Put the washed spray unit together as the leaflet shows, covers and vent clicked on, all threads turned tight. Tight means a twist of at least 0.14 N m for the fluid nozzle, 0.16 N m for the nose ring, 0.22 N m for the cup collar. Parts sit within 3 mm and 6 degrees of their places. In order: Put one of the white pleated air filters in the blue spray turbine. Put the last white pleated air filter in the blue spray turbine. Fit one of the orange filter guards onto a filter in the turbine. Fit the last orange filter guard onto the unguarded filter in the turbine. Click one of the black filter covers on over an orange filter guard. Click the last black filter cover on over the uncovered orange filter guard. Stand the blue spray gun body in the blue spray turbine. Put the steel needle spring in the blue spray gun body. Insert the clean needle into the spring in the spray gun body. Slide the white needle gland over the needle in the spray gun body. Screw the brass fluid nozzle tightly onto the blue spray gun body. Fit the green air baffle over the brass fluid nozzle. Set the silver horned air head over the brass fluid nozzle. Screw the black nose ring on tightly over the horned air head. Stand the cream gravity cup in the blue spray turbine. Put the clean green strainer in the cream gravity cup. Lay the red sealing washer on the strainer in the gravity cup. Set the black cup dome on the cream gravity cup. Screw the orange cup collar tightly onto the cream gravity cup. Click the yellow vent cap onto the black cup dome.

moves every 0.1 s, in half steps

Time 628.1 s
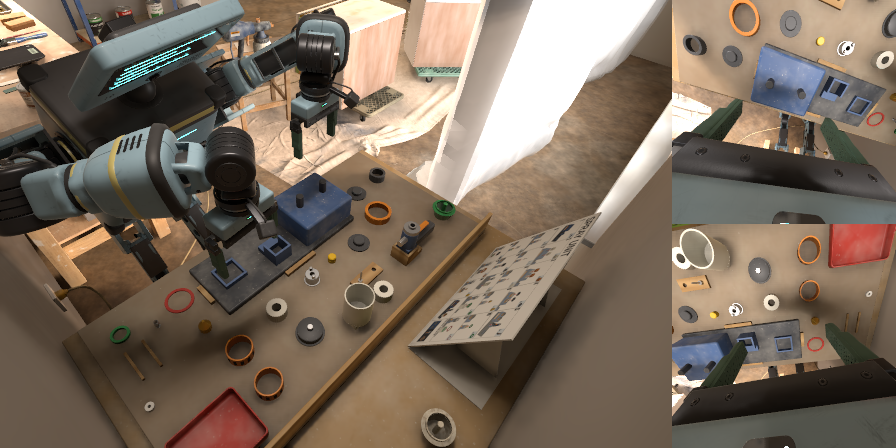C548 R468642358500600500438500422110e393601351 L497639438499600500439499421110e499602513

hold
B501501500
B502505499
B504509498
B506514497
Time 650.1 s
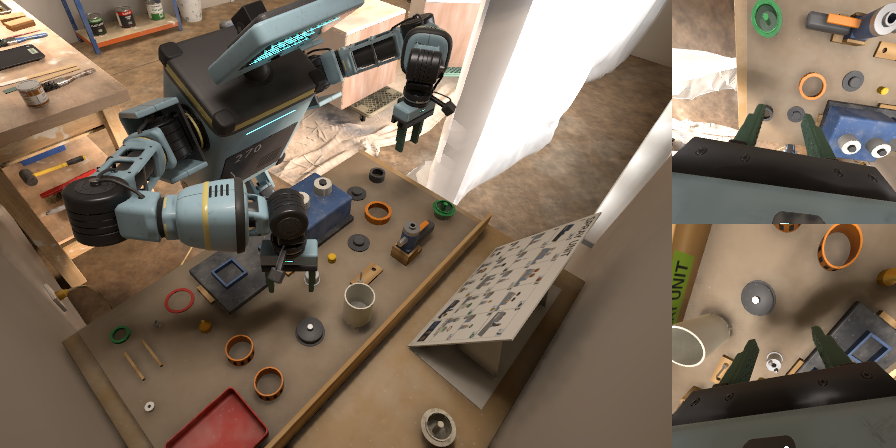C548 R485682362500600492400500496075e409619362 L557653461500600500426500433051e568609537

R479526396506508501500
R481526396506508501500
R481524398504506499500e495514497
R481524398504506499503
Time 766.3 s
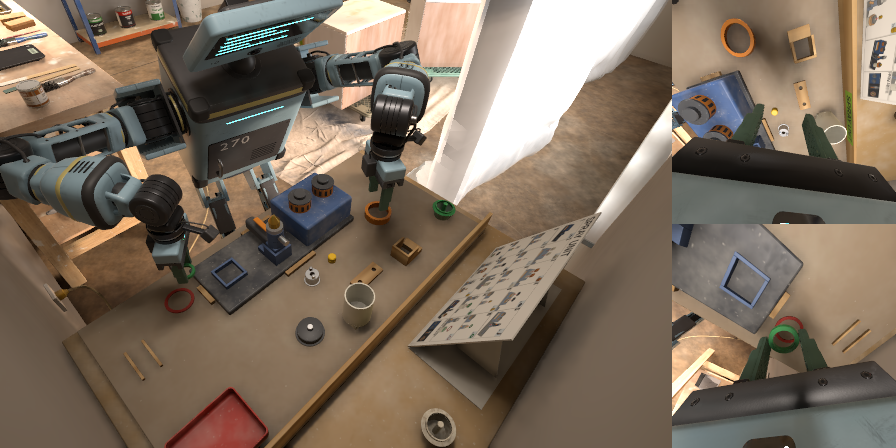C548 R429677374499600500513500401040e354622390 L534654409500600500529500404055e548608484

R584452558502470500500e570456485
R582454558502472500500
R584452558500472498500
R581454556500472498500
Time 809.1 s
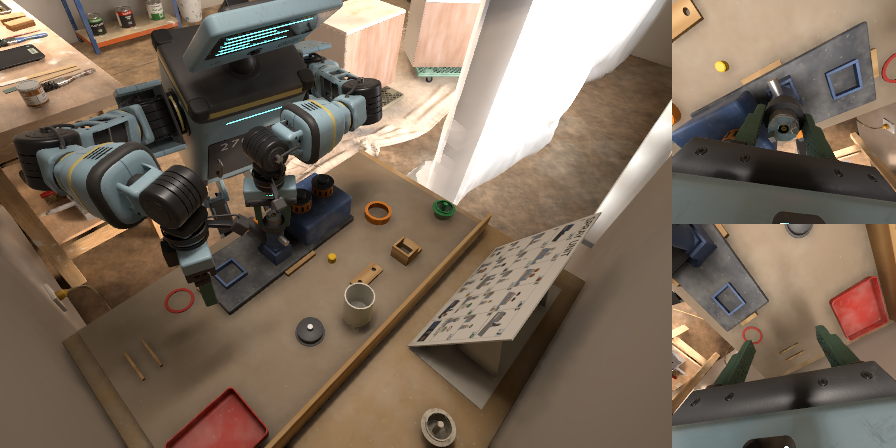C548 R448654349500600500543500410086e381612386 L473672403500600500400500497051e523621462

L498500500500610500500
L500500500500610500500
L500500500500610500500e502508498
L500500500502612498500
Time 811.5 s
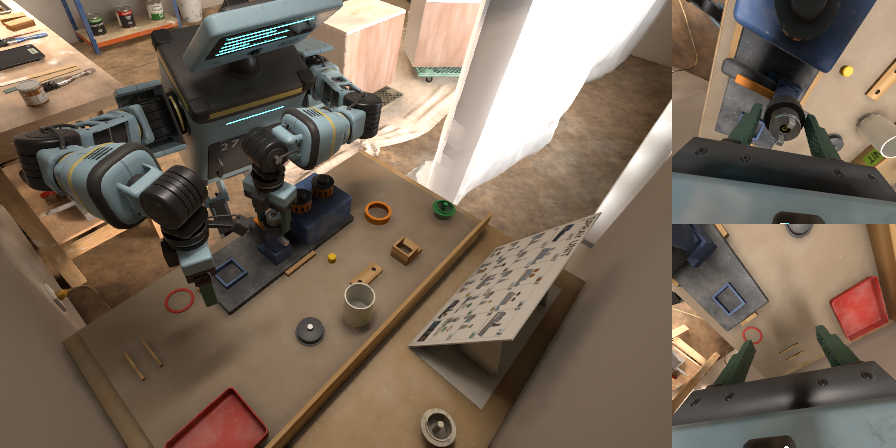C548 R448654349500600500543500410086e382612386 L473672403500600500589500455059e524629460

L500500500498404500500
L500500500500392500500e498494500
L500500500500390502500
L500500500498390500500e500488502
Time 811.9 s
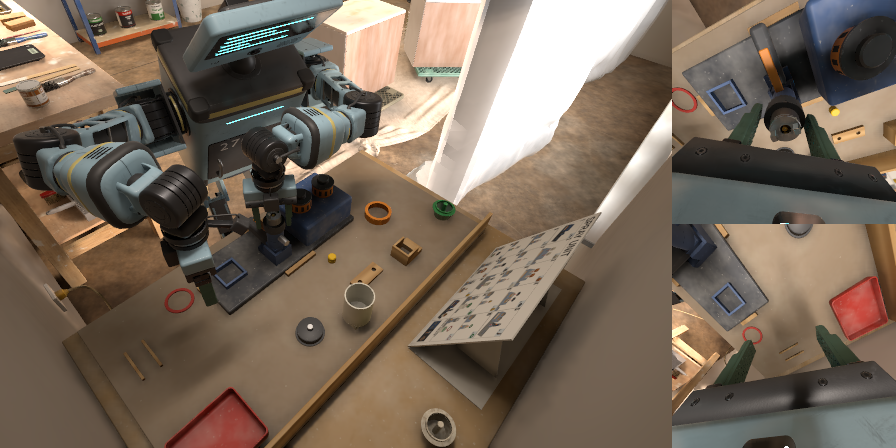C548 R448654349500600500543500410086e381612386 L473672403500600500596500529059e524628460

L500500500498390500500
L500498500500390500500
L500500500500390502500e500492502
L500502500498390500500
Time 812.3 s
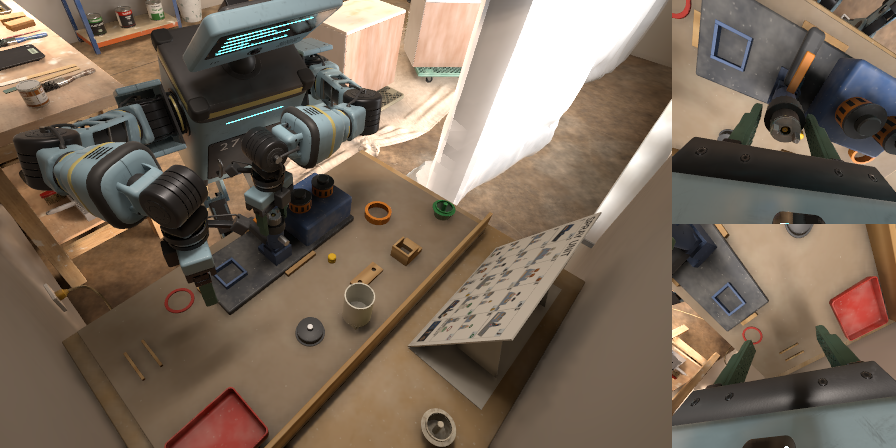C548 R448654349500600500543500410086e381612386 L473672403500600500544500590059e524627460

L502500500498390500500
L500502500500390500500e500492500
L500500500500390502500
Re500502500 L500500500500390502500e500486502
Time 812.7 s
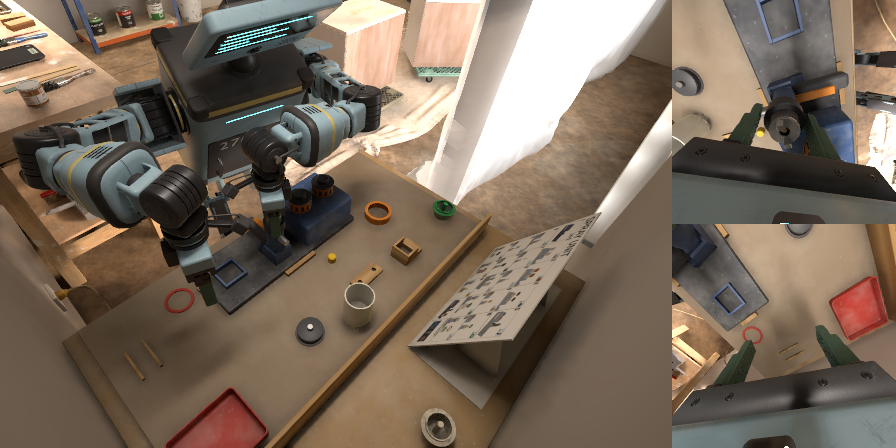C548 R448654349500600500543500410086e381611386 L473672403500600500464500593059e524625461

L500500500498388500500
L500498500498388500500
L500498500500390500500e496486503
L502500500500390500500
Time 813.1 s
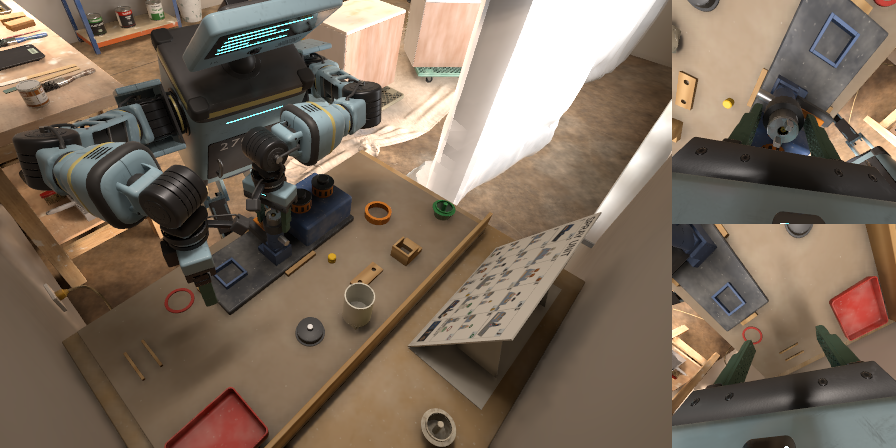C548 R448654349500600500543500410086e381612386 L473672403500600500407500537059e523622461

L500500500498390500500
L500500500498392502500
L500500502500390502500e499484504
L500500500500390500500
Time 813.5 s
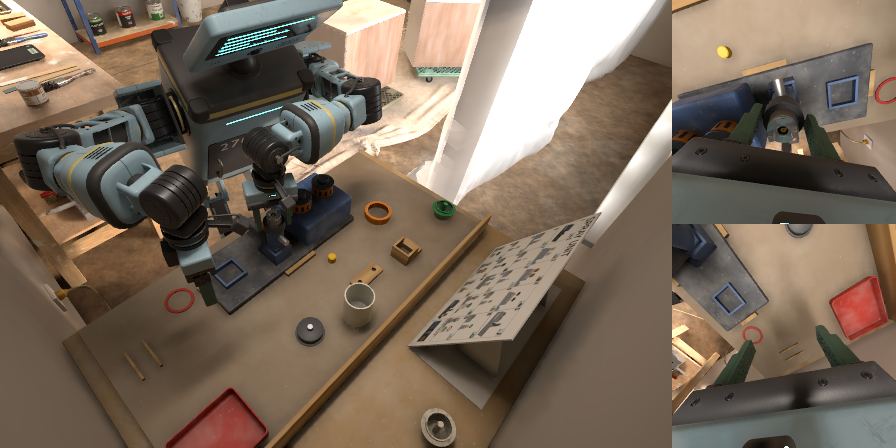C548 R448654349500600500543500410086e381612386 L473672403500600500410500457059e523620462

L500500500498396500500
L500502500498436500500
L500500500500478500500
hold
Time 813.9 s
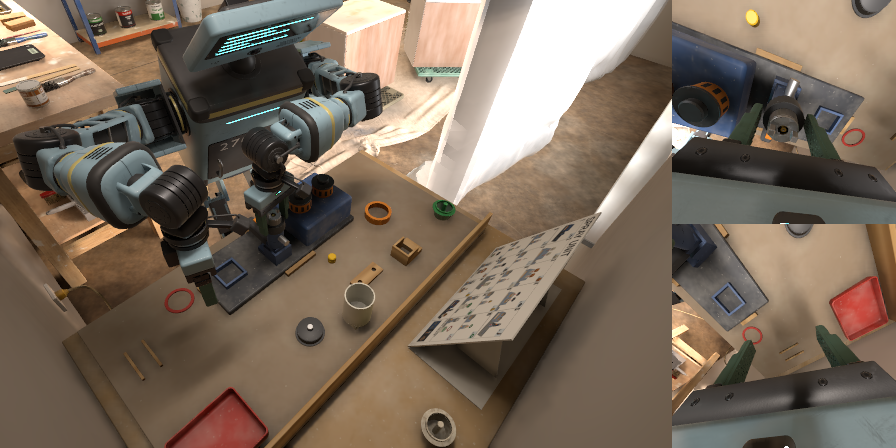C548 R448654349500600500543500410086e381612386 L473672403500600500441500419059e523618462

L500500500500500500500
hold
L500500500500504500488
L500500500500520500500
L500500500500542500500
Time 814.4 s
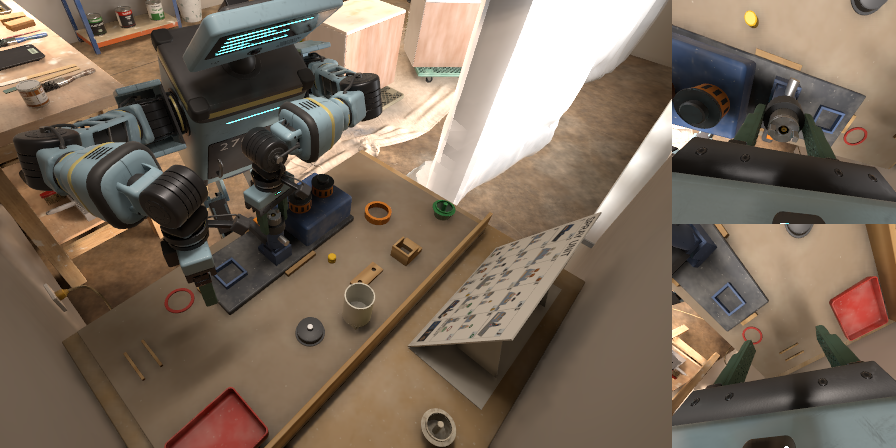C548 R448654349500600500543500410086e381612386 L473672403500600500436500423051e523619462

L500500500500572500500e504504501
L500500500502596500495
L500500500502608500500
L500500500502610500500e502512498
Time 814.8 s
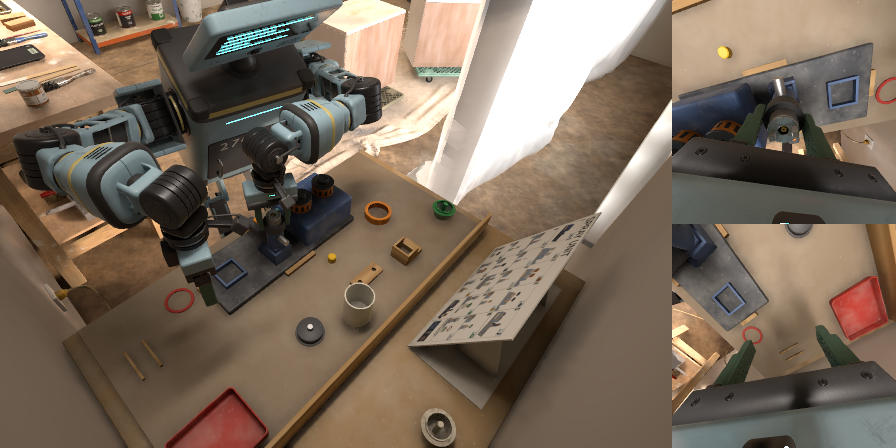C548 R448654349500600500543500410086e381612386 L473672403500600500403500477051e524621462

L500500500502610500500
L500500500500610500500
L500500500500610500500e499508496
L500500500502610498500
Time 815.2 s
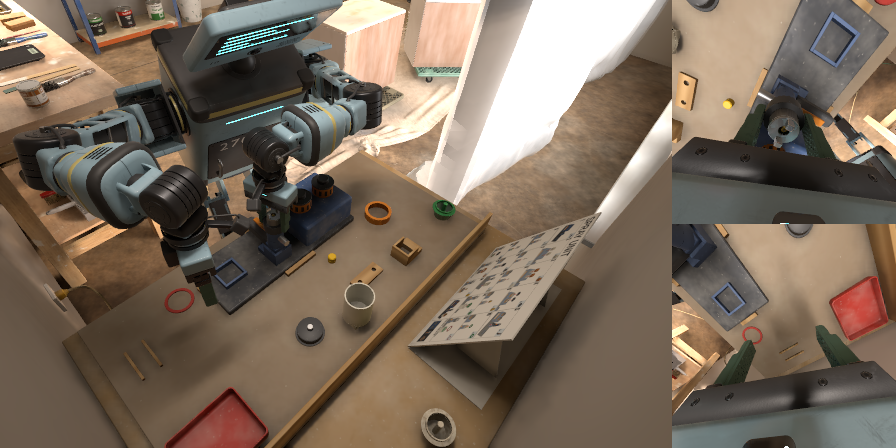C548 R448654349500600500543500410086e381612386 L473672403499600500417500555051e524623461

L498500500502612498500
L500500498500612500500e499510496
L500500498500610500500
L500500500500610500500
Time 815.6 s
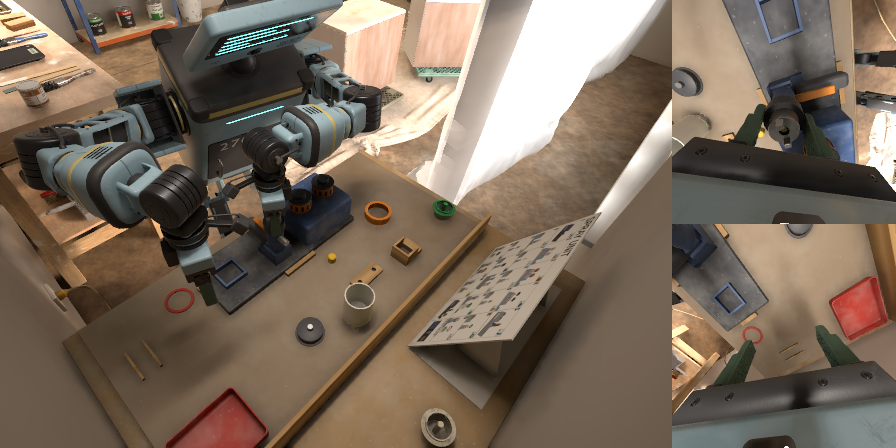C548 R448653349500600500543500410086e381612386 L473672403500600500484500599051e524626461

L500500500500610500500e502502498
L500500500500610500500
L500500500500610498500
L500498500500610498500
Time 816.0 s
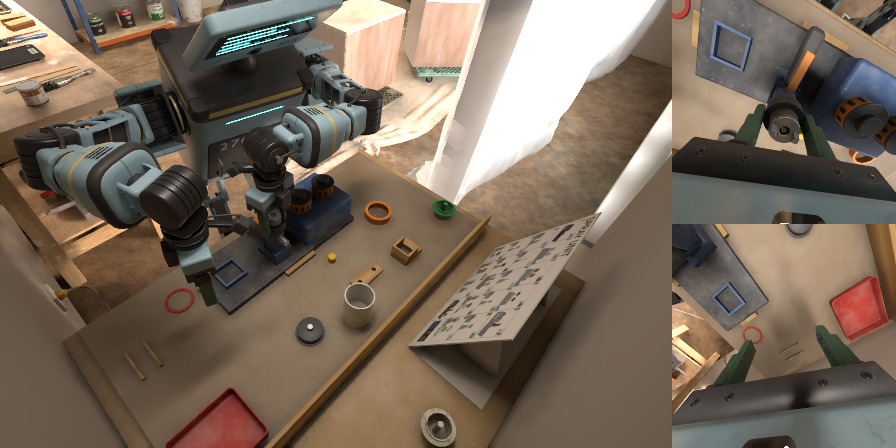C548 R448654349500600500543500410086e381612386 L473672403500600500561500579051e524627460

L500498498502612500500e498506498
L500498498502610500500
L500498500500610498500
L500498500500612498500e500500500
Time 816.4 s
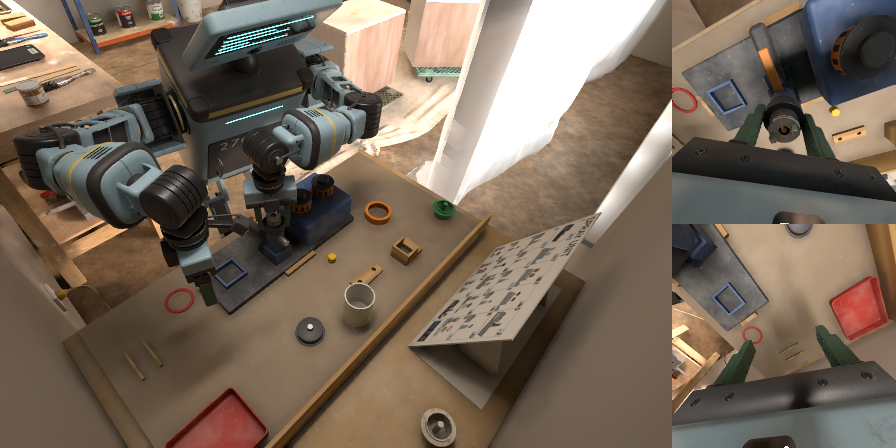C548 R448654349500600500543500410086e381612386 L473672403500600500600500509051e524629460

L500500500502610500500
L500500500502602500500
L500498500500566498500
hold
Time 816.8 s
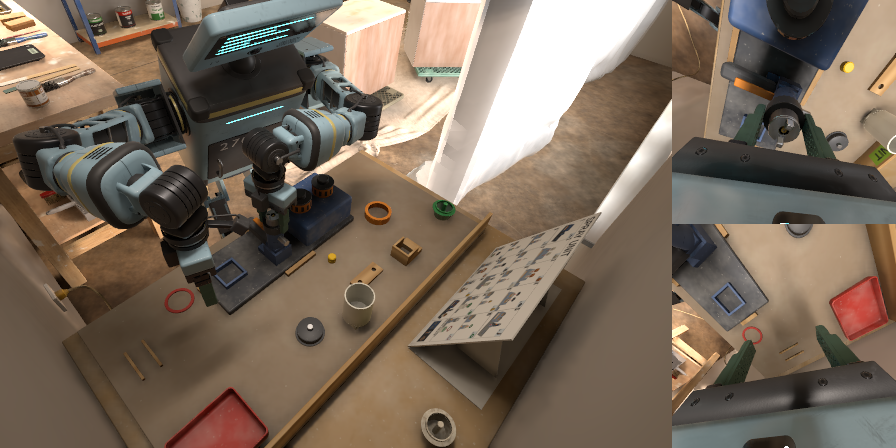C548 R448654349500600500543500410086e381612386 L473673403500600500582500443051e524630460

hold
hold
hold
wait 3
L502498500500482500510
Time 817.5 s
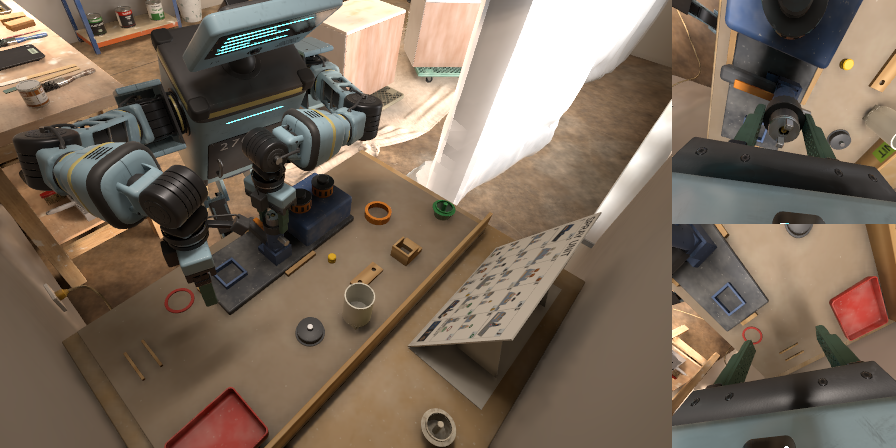C548 R448654349500600500543500410086e381612386 L473672403500600500583500444052e524630460

L502498500500458500508e500488502
L500498500498430500500
L500500500498408500500
L500500500500396500500
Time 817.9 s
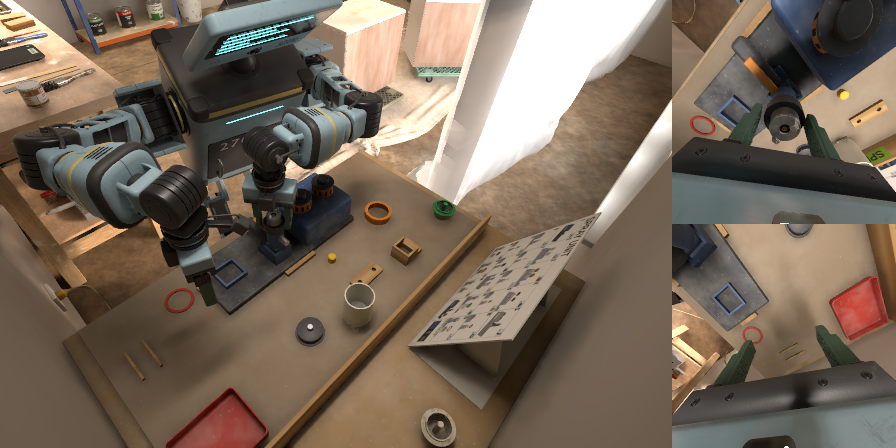C548 R448654349500600500543500410086e381612386 L473672403500600500600500497059e524629460

L500500500500394500500e498492500
L498500500498394500500
L500500500498396500500
L500500500500396500500e501490504
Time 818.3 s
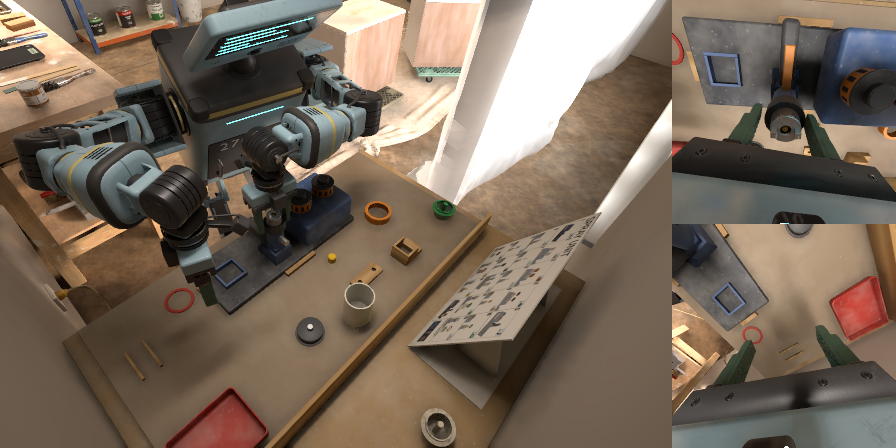C548 R448654349500600500543500410086e381612386 L473672403500600500573500568059e524628460

L500500500500394502500
L500500500498394502500
L500502500500394500500
L500500500500396500500e498490500
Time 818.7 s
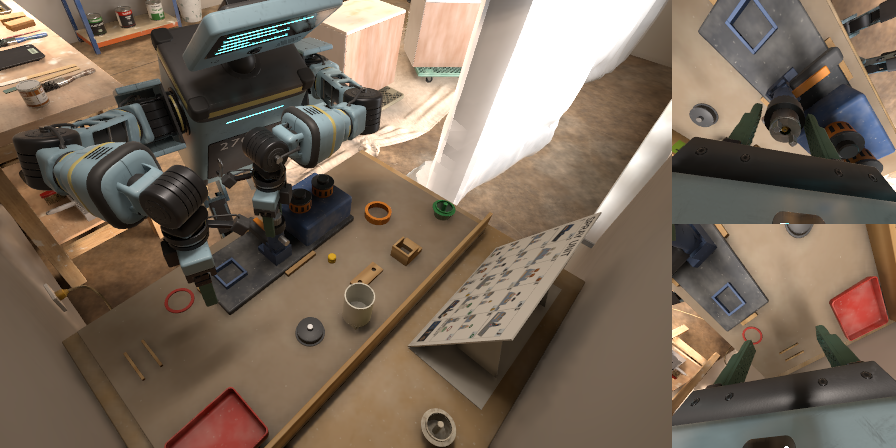C548 R448654349500600500543500410086e381612386 L473672403500600500503500600059e524627460

L500500500500396500500
L502500500498396500500
L500500500498396500500e498490502
L500500500500394500500
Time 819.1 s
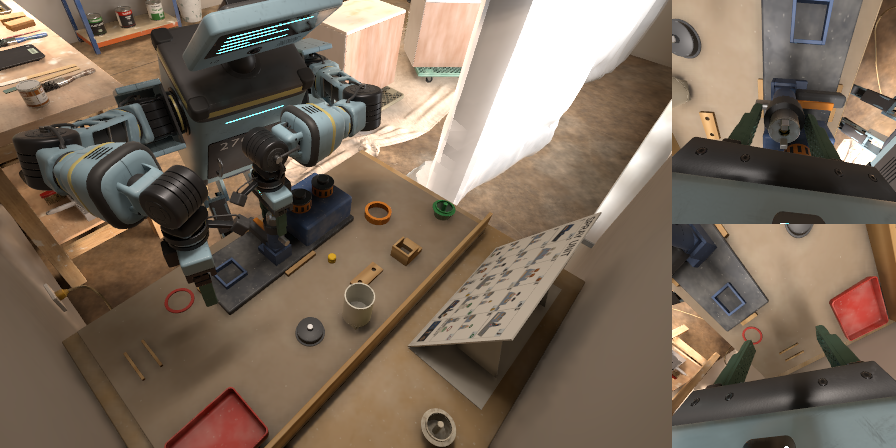C548 R448654349500600500543500410086e381612386 L473672403500600500432500573059e524624461

L500500500500394502500e496486501
L500500500498396502500
L500498500498396500500
L500500500500394500500e496486503
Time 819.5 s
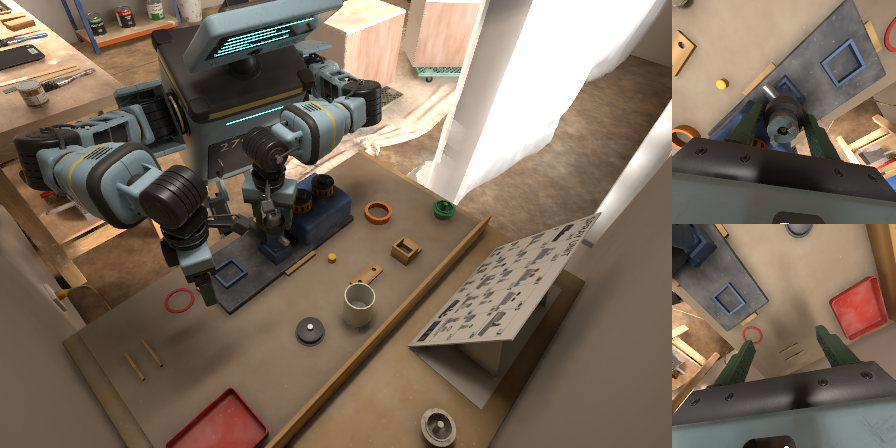C548 R448654349500600500543500410086e381612386 L473672403500600500400500504059e524622461

L500502500500396500500
L500500500498396500500
L500500500498394500500
L500498500498394502500e501484506
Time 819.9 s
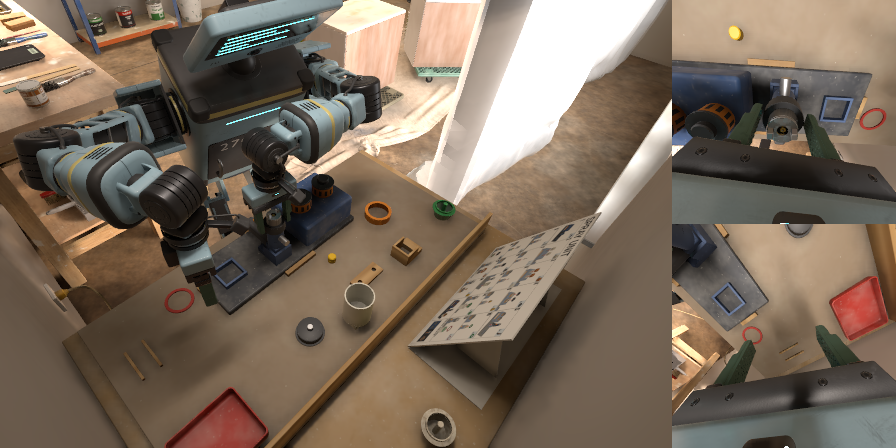C548 R448654349500600500543500410086e381612386 L473672403500600500427500432059e523620462

L500500500498396502500
L500500500500396500500
L500502500500396500500e492484501
L500500500500396500500
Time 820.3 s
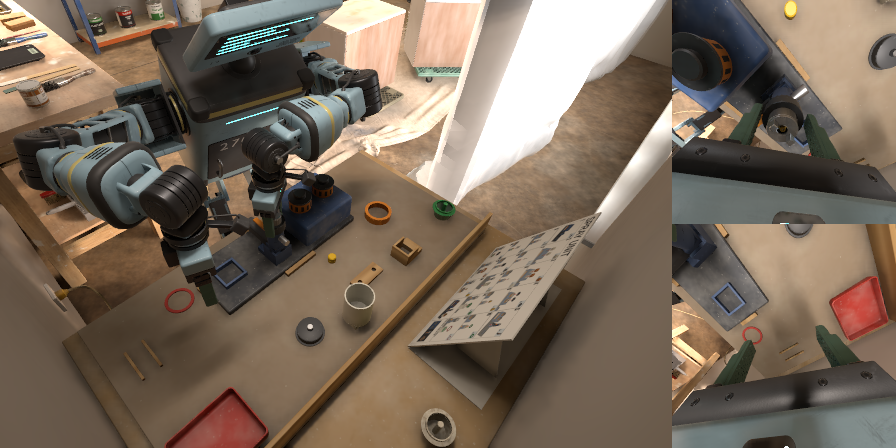C548 R448654349500600500543500410086e381612386 L473672403500600500496500400059e522616462

L500498502498402500500
L500500502498440500500
L502500500500478500500
hold
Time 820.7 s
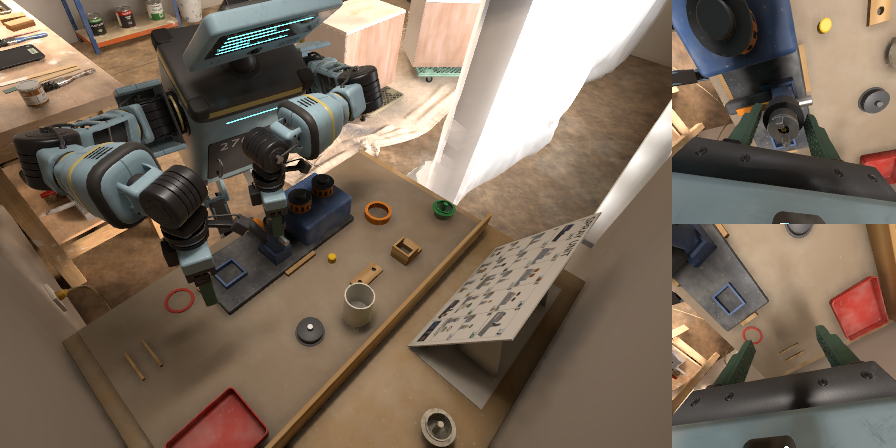C548 R448654349500600500543500410086e381612386 L473672403500600500533500406059e522615463

hold
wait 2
L498500500
L498502500
hold
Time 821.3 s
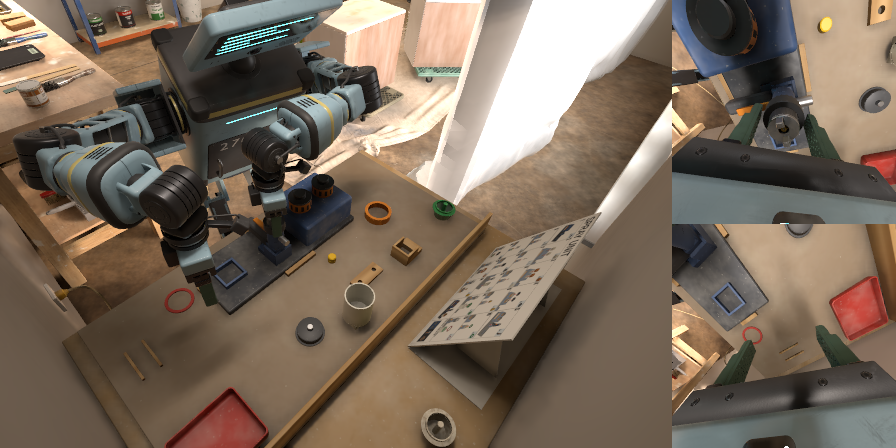C548 R448654349500600500543500410086e381612386 L473672403500600500532500405059e522615463

hold
hold
L500500500500520500488e500496502
L500500500500542500500
L500500500500572500500
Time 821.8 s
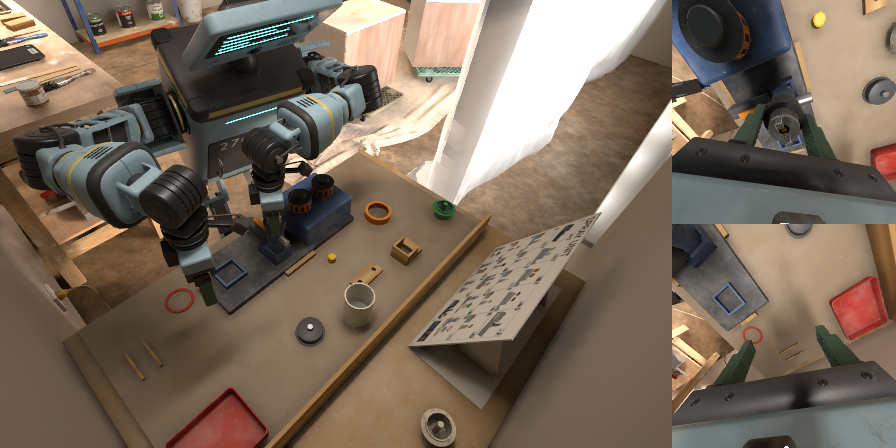C548 R448654349500600500543500410086e381612386 L473672403500600500518500402051e522615463

L500500500500594500500
L500500500502606500500e504514497
L500500500502608500495
L500500500502608500500
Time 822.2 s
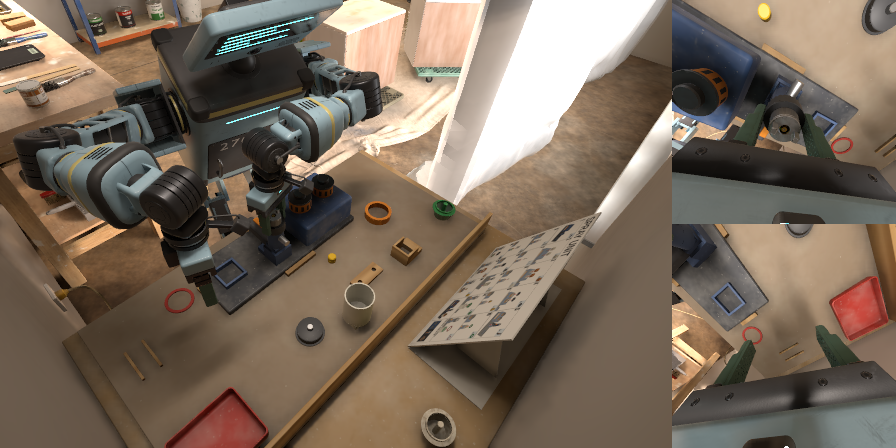C548 R448654349500600500543500410086e381612386 L473672403500600500446500416051e523618462

L500500500502608500500e502512498
L500500500502608500500
R500500500 L500500500500608500500
L500500500500610500500e501512496
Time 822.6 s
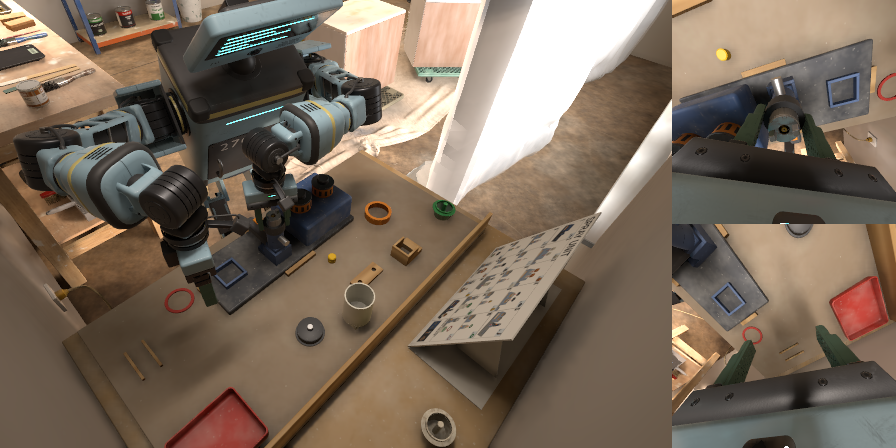C548 R448654349500600500543500410086e381612386 L473672403500600500402500480051e524622461

L500500500500610498500
L500500498500608498500
L500500498502608498500e498506498
L500500498502608500500
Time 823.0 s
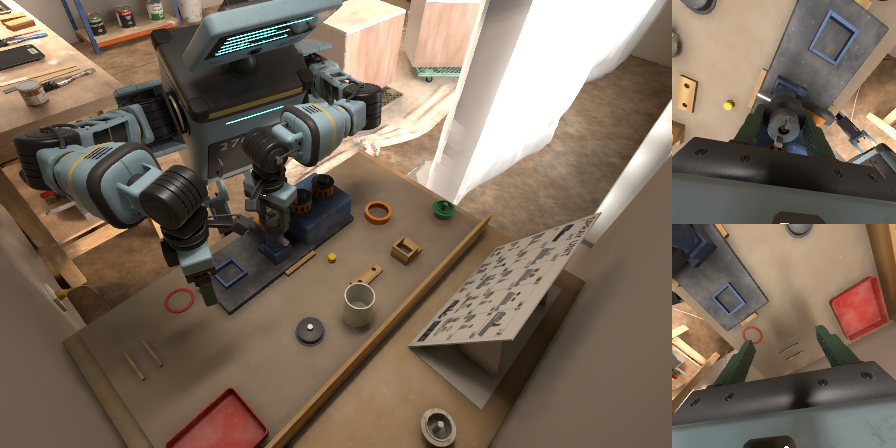C548 R448654349500600500543500410086e382612386 L473673403500600500418500558051e524624461

L500500500500608500500
L500500500500608500500e504508501
L500500500500608498500
L500500498500610498500
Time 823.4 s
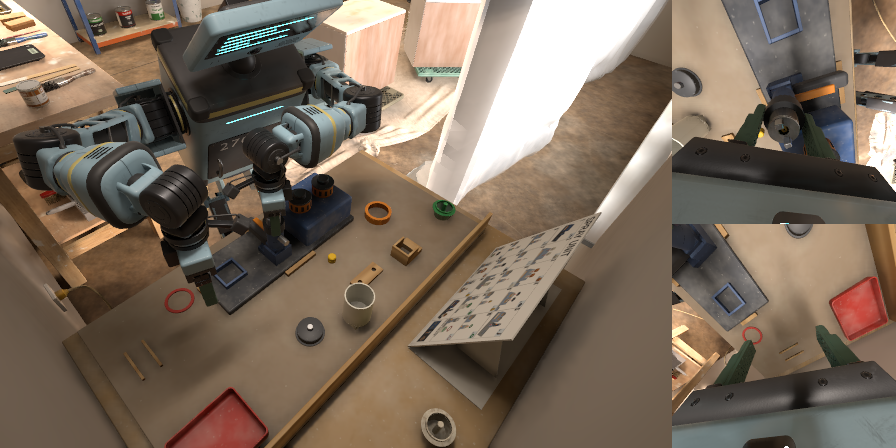C548 R448654349500600500543500410086e381612386 L473673403500600501484499599051e524626460

L500500498500610500500e500506498
L500500500500608500500
L498500500500608500500
L498500500500604500500e500506498
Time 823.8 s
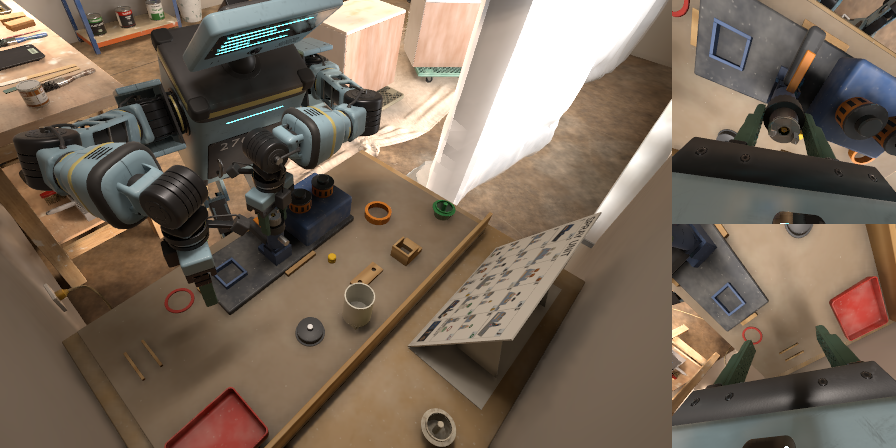C548 R448654349500600500543500410086e381612386 L473673403500600500560500580052e524628460

L500500500500596500500
L500498498500564500500
L500500498500532500500
hold
